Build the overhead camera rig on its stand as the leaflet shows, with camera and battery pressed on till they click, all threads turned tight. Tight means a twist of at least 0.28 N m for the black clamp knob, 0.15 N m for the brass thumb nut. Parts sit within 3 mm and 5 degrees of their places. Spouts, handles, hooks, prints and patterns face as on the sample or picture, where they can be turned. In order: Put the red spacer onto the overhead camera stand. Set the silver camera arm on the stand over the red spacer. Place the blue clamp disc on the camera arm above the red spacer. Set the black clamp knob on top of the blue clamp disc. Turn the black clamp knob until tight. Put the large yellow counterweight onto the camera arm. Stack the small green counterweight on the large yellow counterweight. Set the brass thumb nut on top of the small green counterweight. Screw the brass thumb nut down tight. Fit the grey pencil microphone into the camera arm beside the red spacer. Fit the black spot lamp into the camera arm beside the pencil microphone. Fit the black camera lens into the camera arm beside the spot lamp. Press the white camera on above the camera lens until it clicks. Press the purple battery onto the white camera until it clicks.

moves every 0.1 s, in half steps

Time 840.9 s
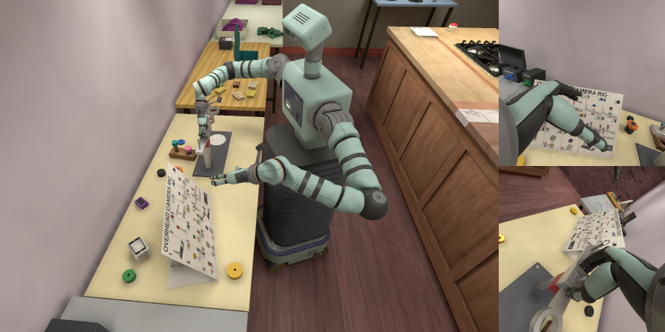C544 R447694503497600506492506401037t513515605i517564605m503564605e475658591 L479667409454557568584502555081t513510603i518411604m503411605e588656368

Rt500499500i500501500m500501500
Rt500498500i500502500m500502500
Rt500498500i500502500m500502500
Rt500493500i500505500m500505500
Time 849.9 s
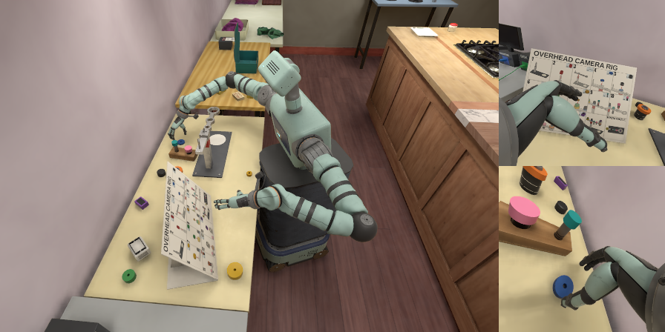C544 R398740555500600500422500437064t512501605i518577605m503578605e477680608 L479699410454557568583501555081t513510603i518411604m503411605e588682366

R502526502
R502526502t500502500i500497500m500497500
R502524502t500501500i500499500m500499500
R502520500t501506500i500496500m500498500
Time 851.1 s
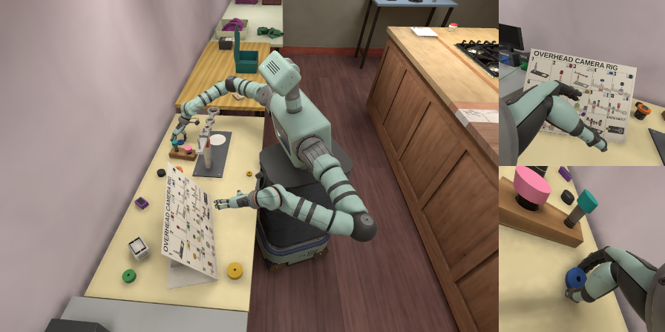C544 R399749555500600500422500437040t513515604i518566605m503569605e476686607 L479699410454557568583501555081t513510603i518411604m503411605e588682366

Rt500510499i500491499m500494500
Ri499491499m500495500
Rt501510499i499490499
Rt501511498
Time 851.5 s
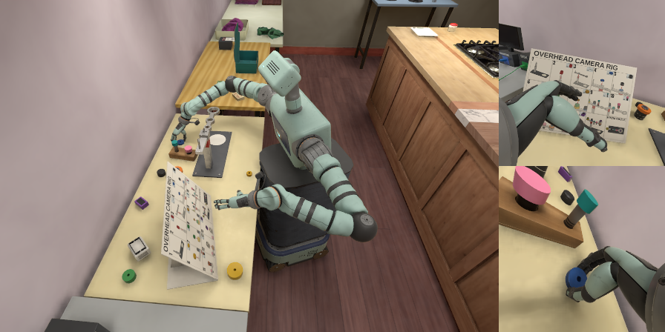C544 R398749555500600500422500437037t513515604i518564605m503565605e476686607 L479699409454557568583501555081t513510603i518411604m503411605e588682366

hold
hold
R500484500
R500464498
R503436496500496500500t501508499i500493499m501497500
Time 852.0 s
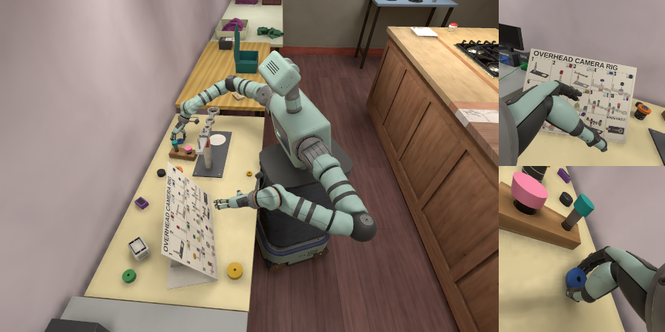C544 R398746555500600500422500437037t513515604i518564606m503565605e476684607 L479699410454558568583501555081t513510603i518411604m503411605e588682366

R509414491498492500500
R516402484498486500500
R523398479500482500500t501510498m500497499
R525394477500480500500t501512498i499492499
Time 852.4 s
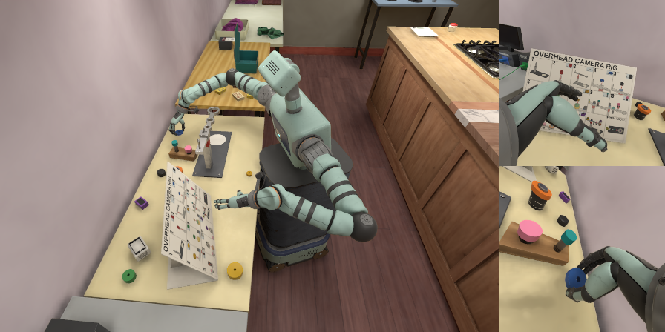C544 R401726551500600499429499430037t513515604i518564606m504565605e478675609 L479699410454557568584501555081t513510603i518411604m503411605e588682366

R525394477500478500500i499491499m500496499
R525394475498478498500
R523394475498480498500i500491498
R523394477500480500500
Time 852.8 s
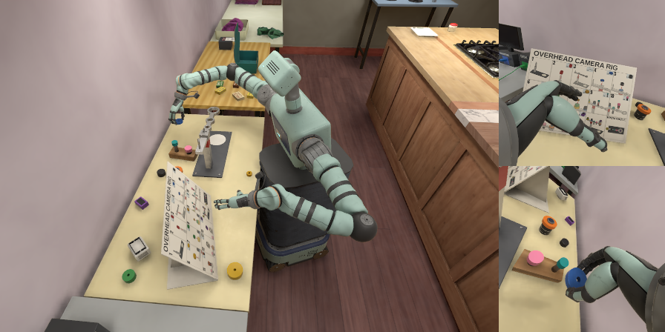C544 R406704546500600499440499420037t513515604i518564606m503565605e478668608 L479699410454557568583501555081t513510603i518411604m503411605e588682366

R527396474500478500500
R532400470498478498500
R537408461498476498500
R551430447500476500500
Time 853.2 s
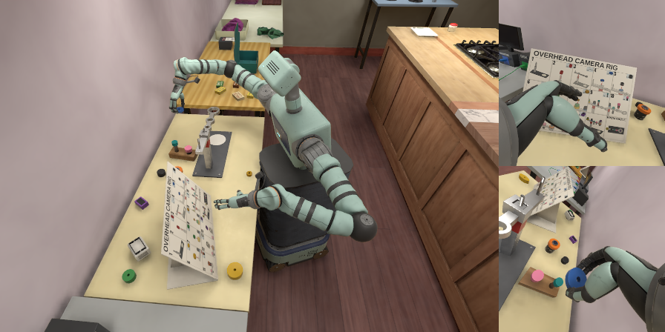C544 R413682539501600499455499411037t513515604i518564605m503565605e475662605 L479699410454557568583501555081t513510603i518411604m503411605e588682366

R564454433500476500500
R571474426500478500500
R575490424498478498500e481494480
R575498424498478498500e481498480
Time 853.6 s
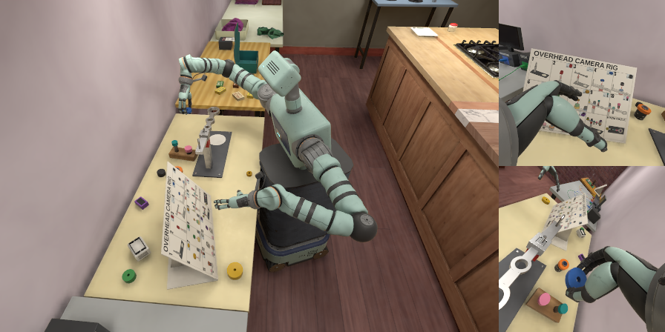C544 R428676523501600499471499404037t513515604i518564605m503565605e471660601 L479699409454557568583501555081t513510603i518411604m503411605e588683366

R574500422498480498500
R574498422498480498500
R569500430498480500500
R546514454498488500500
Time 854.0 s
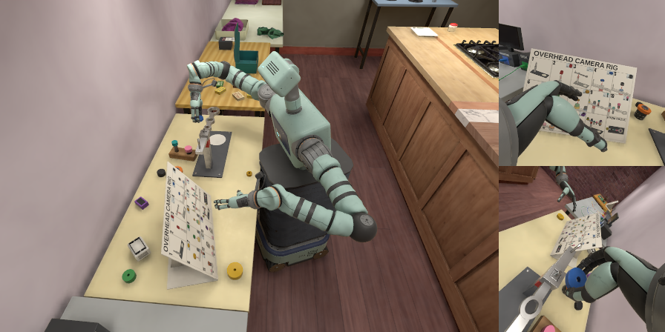C544 R444676507501600499487499401037t513515604i518564605m503565605e466660595 L479699409454557568583501555081t513510603i518411604m503411605e588683366

R523524479500494498500
R509516495t501510498i499493499m500497499
Rt501508499i499494499
R500498502498500500500m500498499
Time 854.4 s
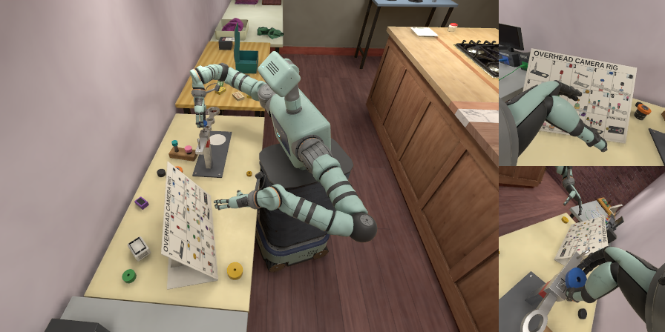C544 R446680504502600499489499401037t513515604i518564605m503564605e465662593 L479699409454557568584501555081t513510603i518411604m503411605e588683366

hold
hold
R502512500
R502526498502500500500
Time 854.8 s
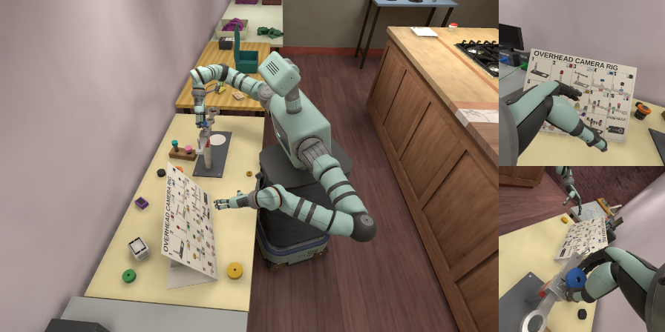C544 R446681503501600498489499401037t513514604i518564605m503565605e465662594 L479699409454557568583501555081t513510603i518411604m503411605e588683366

R502524498
R502518500
R502514502
R502512502
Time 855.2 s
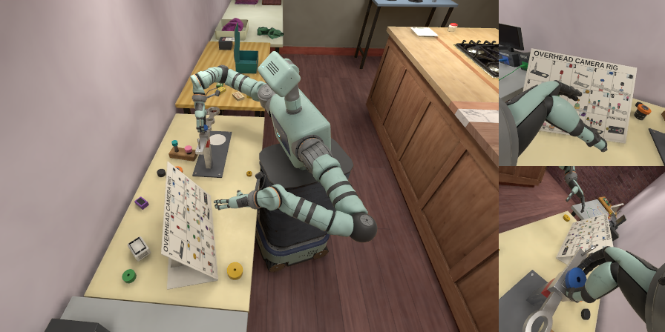C544 R446686503502600499489500401037t514514605i518564605m503564605e464665594 L479699409454557568584501555081t513510603i518411604m503411605e588683366

R500508502
hold
hold
Rt500511499m500498500
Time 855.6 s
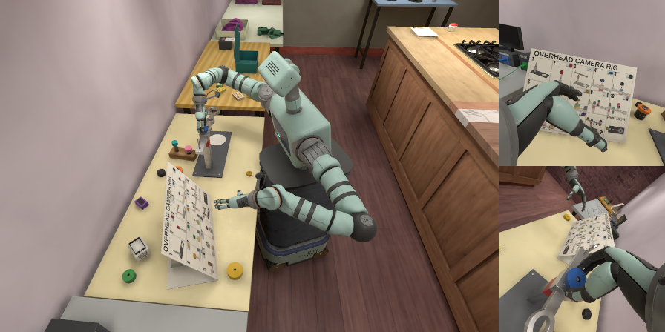C544 R446688503502600499489500401037t514514605i518564605m503564604e465665594 L479699409454557568583501555081t513510603i518411604m503411605e588683366

Rt500513498i500493499m500497500
R500506500502500500500i500492499
R500514500t499513498m500497499
R500516502
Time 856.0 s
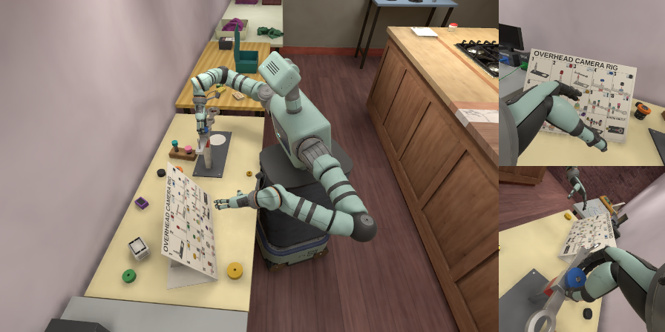C544 R446689503502600500489500401037t514515605i518564605m503564605e464666594 L479699409454557568583501555081t513510603i518411604m503411605e588683366

R500512502500500502500
hold
hold
Rt499509498i499494499
Rt500503500i500498500m500499500
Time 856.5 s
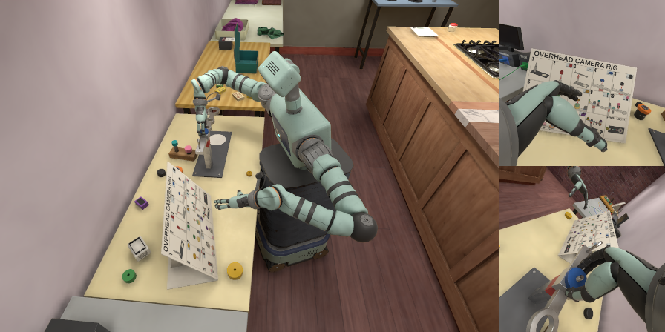C544 R446691503501600500489500401037t514514605i518564605m503564604e464667594 L479699409454557568583501555081t513510603i518411604m503411605e588683366

Rt500499500i500501500m500501500
Rt500499500i500502500m500502500
Rt500499500i500502500m500503500
Rt500498500i500502500m500503500
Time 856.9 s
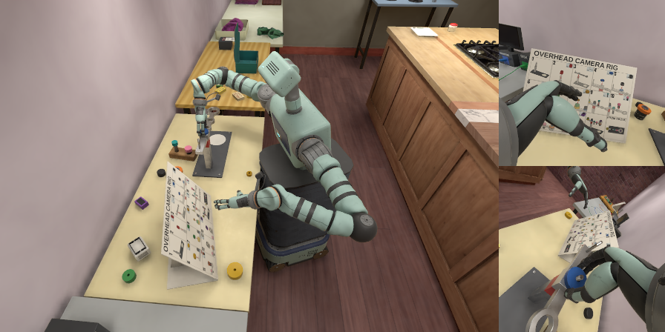C544 R446691503501600500489501401041t514512605i518566605m503566604e464667594 L479699409454557568583501555081t513510603i518411604m503411605e588683366

R502498502t500494500i500505500m500506500
Rt499492500i500508500m500507501
Rt499494500
hold
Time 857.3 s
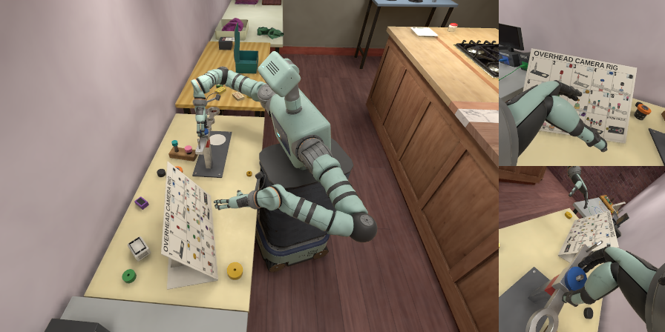C544 R446691503501600500489501401054t514506605i518573605m503573605e464667594 L479699409454557568583501555081t513510603i518411604m503411605e588683366

Ri499501500
Rt499500500
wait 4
R502498502
hold
hold
R500480502
R500462502t500497500i500503500m500503500
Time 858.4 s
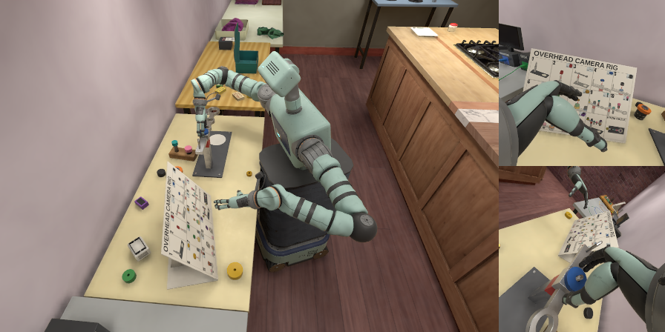C544 R446690503501600500489501401056t513505605i517574605m503574605e464666594 L479699409454557568583501555081t513510603i518411604m503411605e588683366

R502442502
R504426501i500502500
R504416501
R502416502
